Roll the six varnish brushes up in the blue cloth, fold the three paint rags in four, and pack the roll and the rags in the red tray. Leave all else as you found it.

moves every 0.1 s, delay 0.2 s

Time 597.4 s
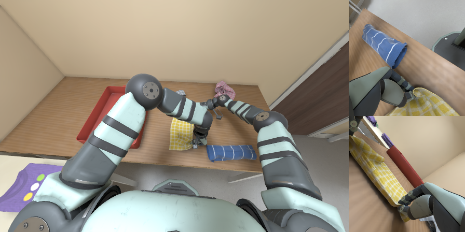C555 R530652358463593503407463507000t512531605i520540605m507542605r492536547e580583298 L526652307447585504416447506000t511473604i516462604m504463604r491464547e481550301 E505555

Rt502514494i498497498m498497497r500499502 Lt503487496i502505498m501502498r500501502
Rt501502499i501508501m499506500r500499504 Lt502497500i503494501m501491501r500502505
Rt500493500i501513501m499513501r500497506 Lt501503501i503485502m501483501r500501506
Rt500490500i500515500m499513501r500498506 Lt501505501i502482502m501483501r500500506
Rr500499505 Li501484500m500489501r500501505
Rt500496500i499505500m500503500 Li501493499m500496500
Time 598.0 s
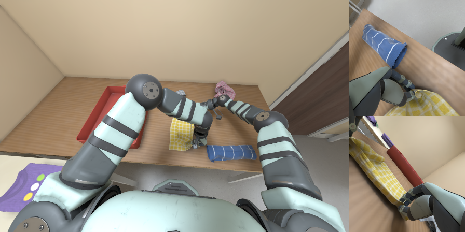C555 R530652358463593503407463507008t513529604i521549605m506550605r492534552e580582298 L526652307447585504416447506008t512473604i519454606m505451605r491465552e481550301 E505555

hold
Li500501500
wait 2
R501498498 L501499499
R503498498 L503498499
R505498498 L504497498
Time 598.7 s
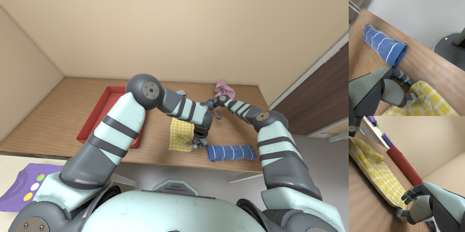C555 R530652358463593503407463507021t512523604i520556605m506556605r492533556e580583298 L526652307447585504416447506021t513477605i520444606m505444605r491467556e481550301 E505555

R504497498 L503497499
R503496498 L501496499
R502495498 L499493499500500499500
R500490499499503498500 L497489499501499495500
R498485499498506495500 L495483500501497491500
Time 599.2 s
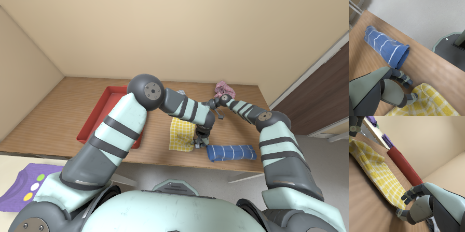C555 R533651358463593503407463507021t512523604i520556605m506556605r492533556e581582297 L528651307447585504416447506021t513477605i520444606m505444605r491467556e482549301 E505555

R496478498497508493500 L491476500501497488500
R496474498497509493500 L488473500501496486500
R496479499497511493500e502467498 L487479500501494486500
R495488500496512493500 L486489501501493488500
R494495500496514493500 L486496502501491490500
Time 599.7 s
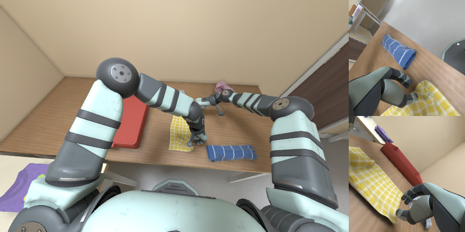C555 R533641358473596503406473521021t512523604i520556605m506556605r492533556e583565297 L525640307465594503406465500021t513477605i520444606m505444605r491467556e468542304 E505555

R492499500497516493500 L485499502501489491500
R489499500498516494500 L483500502501488491500
R487499500498516494500 L482500502501488492500
R486499501498516494500 L482501501501489492500
R485499501498515494500 L482502502502490493500
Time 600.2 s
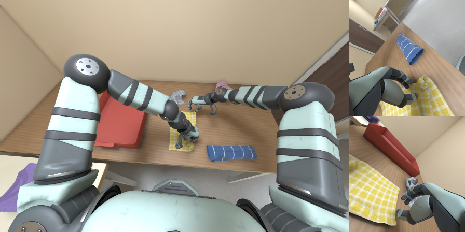C555 R529640359486599503414486549021t512523604i520556605m506556605r492533556e580552296 L517639309482598500403483480021t513477605i520444606m505444605r491467556e449541307 E505555

R485500501498513495500 L482502502501490493500
R485500501498513495500 L482503502501491493500e471512500
R485500502498512495500 L483504502501492494500e471514500
R486500501499510496500 L484503502501493495500
R491499500500506498500 L490502500501495497500
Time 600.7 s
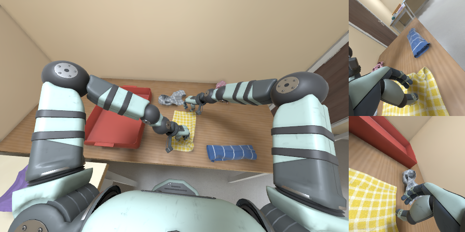C555 R522640360497600501429497571021t512523604i520556605m506556605r492533556e571546297 L508640310496600500408496462021t513477605i520444606m505444605r491467556e434545307 E505555

L497501499500498499500
hold
R502500499500500500500
L501499499
hold
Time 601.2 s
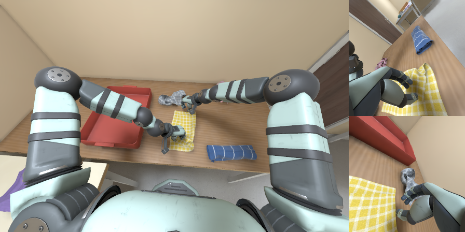C555 R519640360500600501435499576021t512523604i520556605m506556605r492533556e566545298 L505641311500600500410500457021t513477605i520444606m505444605r491467556e427549307 E505555

R498499499
R498500499
hold
hold
hold
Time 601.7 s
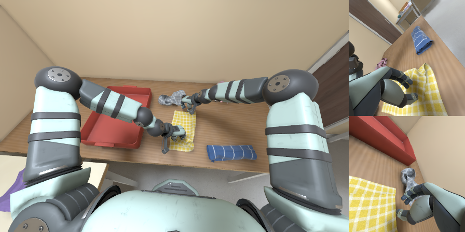C555 R519640361500600501435500576021t512523604i520556605m506556605r492533556e565545298 L505641311500600500410500457021t513477605i520444606m505444605r491467556e427548307 E505555

R496502501500501500500t500503500i500497500m500497500 L500502500t500495500i500505500m500503501
R492505503500502500500t500504500i500496500m500495500 L499505501500499500500t500494500i500506500m500504501
R490507505500503500500t500504500i500495500 L499507502500498500500t500494500i500507500m500505500
R489507506500503500500t500504500i500495500m500495500 L499507502500497500500t500494500i500507500m500506500
R489508505500502500500t500503500i500495500m500495500 L500507501501497500500t500494500i500507500m500506500
R491508504500502500500t500503500i500495500m500495500 L500507501501497500500t500494500i500507500m500506500
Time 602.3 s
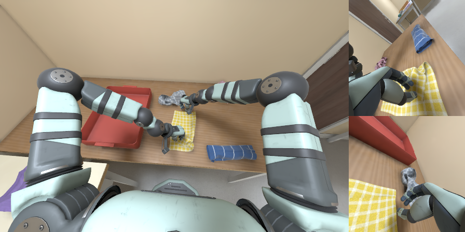C555 R516642362500600500437500577014t513526604i520552605m506552605r492533556e562547299 L505643312500600500410500455011t513472605i520450606m505448606r491467556e428550307 E505555

R493508503500503500500t500504500i500495500m500495500 L500508501500497500500t500494499m500506499
R495508503500503500500i500495500m500495500 L500508501500498500500t500497499i499504499m500502499
R496509501500503500500t500504500i500495500m500496500 L500508501500498500500t501490497i499505498m500505498r500500498
R499508499t500504500 L500508501t501490497i499504498m500504498r500500497
R500507499t500504500 L500508501t501495498i499502499m500502499
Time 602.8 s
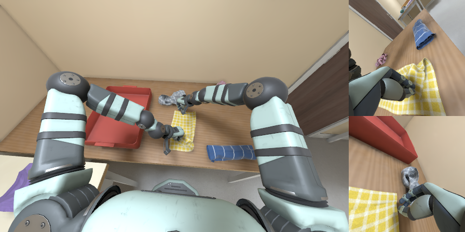C555 R511647365500600500441500580001t513531604i520545606m506544605r492533556e557553301 L505647313500600500413500451000t512465605i520458605m505456605r491467556e429553309 E505555

R500507499t500502500 L501507501t501497499r500500498
R500507499t500505498i499496498m499496498r500500499 L501507500r500499498
R501506499t501512495i498493497m499493496r500500498 L500506500
R501505499t501513495r500500497 L500505500m500501500
R500504499t500503499i499499499m500499499 L500505500i499504499
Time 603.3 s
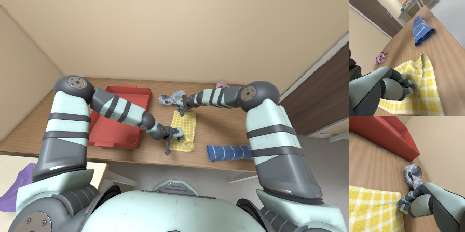C555 R511652365500600500442500581000t513534605i520542605m505542605r492533555e556556302 L505652314500600500413500450000t512464604i520458605m505457605r491466552e430557310 E505555

R500502499i499499500m500499500r500500498 Lt501489496i498507497m500504498
Rr500500498 Lt502483493i497511496m499508496r500499498
Rr500501498 Lt503481491i497511495m499508495
Lr500499498
Lr500499498
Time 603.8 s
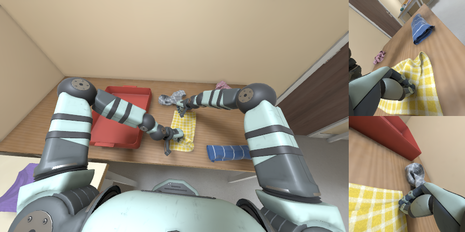C555 R511654365500600500442500581000t513535604i520542606m505542605r492534552e556558302 L505654314500600500413500450000t512463604i520459605m505457605r491465551e430559310 E505555

Lm499508496
Lt502484493r500500498
R501499499 Li496507497
Lt502487494m501505497r500500499
Rt501506498i499495498m500496498r500500501 Lm501504498
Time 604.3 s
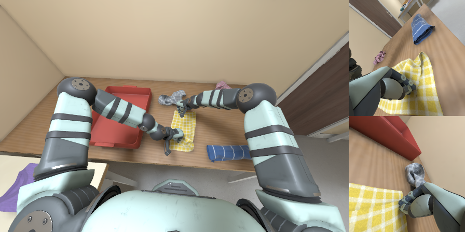C555 R511654365500600500442500581000t512535604i520542605m505541605r492535551e556558302 L505654314500600500413500450000t513457602i521462604m503461603r491464547e430559310 E505555

Rt502513494i498491496m499492496r500501500 Li495508496
Rt502519492i497489496m499490495r500501498 Lm500504498
Rt502518492 Li496509496
L500500499i499511495
R500500498t502510495i497497498m501497497r500501498 L500501499
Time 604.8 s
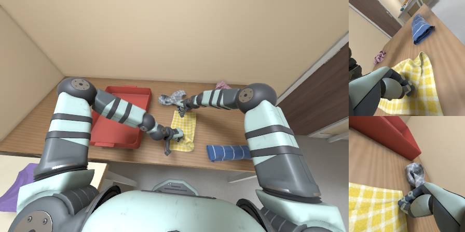C555 R511654365500600500442500581000t513538603i521539605m504538604r492535550e556558302 L505654314500600500413500450000t511456601i517460605m504466599r491464547e430559310 E505555

Rt501503499i499501500m502501500 Lm500499502
R500501499t500499500i500502501m502502501 L501501499t503495498i501505498m501496503r500499499
Rt500499500m500501501r500499501 L501501499t501504501i503500500m500492505r500499498
R501501499i500499500m500499500r500499502 L500501499i503499500r500500501
Rt500506498i499495498m500496498r500499502 L500501499t500498498i500505498m500495504r500502503
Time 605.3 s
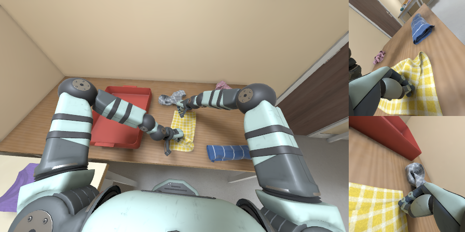C555 R511655365500600500442500581000t513537603i520540605m505540605r492536547e556558302 L505655314500600500413500450000t512456602i518460605m504466600r491463546e430559310 E505555

Rt501513494i497491496m500493496 Lt501491496i498508497m499499502r500501503
Rt502516493i496490496m499492495r500500499 Lt501489494i497509496m500500501r500500501
L500500499r500499499
Rr500501498 Lt502490496i496507497
R500500499 L500500499r500500499
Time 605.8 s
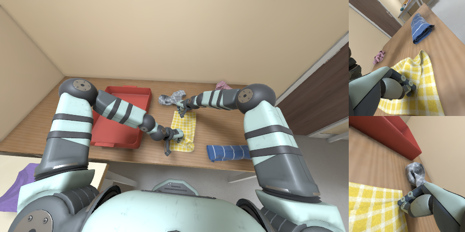C555 R511655365500600500442500581000t514539603i521538604m506539605r492535549e556558303 L505655314500600500413500450000t513454600i521463604m504465601r491464548e430560310 E505555

L500501498
R499500499 L499501496t502490495m500501499
R498501499 L497501494
R497501499 L496502492
R497500499 L496502491t502490495i495508496m500501500
R497500499 L496501491
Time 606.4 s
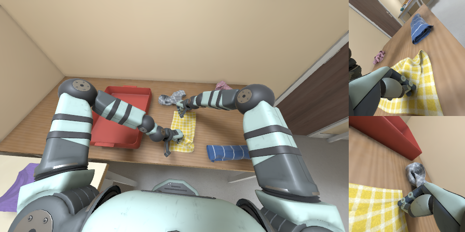C555 R510655366500600500442500581000t514539603i521538604m506539604r492536547e555559303 L504655313500600501414501450000t513454601i521462604m504465601r491464547e429560310 E505555

R498500500 L496501490500499500500
R498500500500500501500 L495502490
R497500500 L495502490
R497500500 L495502490
R497500499 L495502490
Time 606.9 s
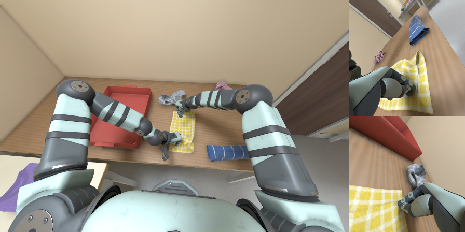C555 R509655366500600500442500581000t514539603i521538604m506539604r492536547e555559303 L502655309501600501414501449000t513454601i520462604m504465601r491464547e428560310 E505555

R497500499 L496501490
R497500500 L496502491
R498501500 L496502492
R498500499 L497502492499500501500
R499500499
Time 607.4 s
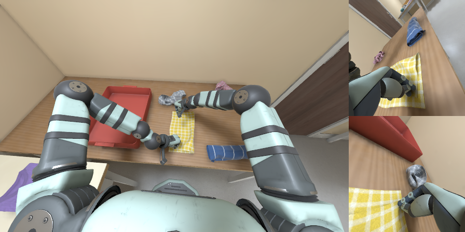C555 R507655366500600500442500581000t513539603i521538604m506539604r492536547e554560303 L500655305501600501414501449000t513453601i520462604m504465601r491464547e426561310 E505555

hold
hold
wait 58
R501496500 L499497497
R501492500t501509496i497497499m499497497r500499501 L499493497t502497498i498502499m501497501r500500501
R501488499501502500500t500493500i500510501m500509500r500499504 L500489499500498500500t501514503i501491502m500486504r500501504
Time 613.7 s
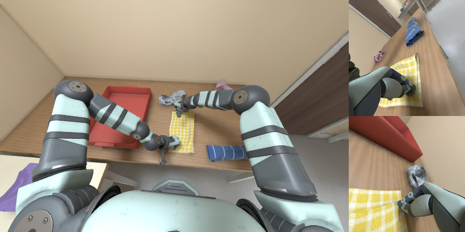C555 R507655366500600500442500581000t513539603i521537604m506539604r492536547e553560303 L500655304500600500414500449000t513453601i520462604m504465601r491464547e426560309 E505555

R502487497500503500500t499480502i501521502m501521502r500498506 L500488500500496500500t500528504i501479502m501478504r500502506
R508486493500505500500t499477502i500521500m499522501r500499505 L498487504500493500500t500530504i500479501m501474505r500501505
R514485489500507500500r500499504 L495486509500489500500t499529505i500480501r500501504
R521484485500509500500i499508499r500500503 L492486514500487500500m501487502r500501503
R525485480500509500500i499503500 L490487518500487501500
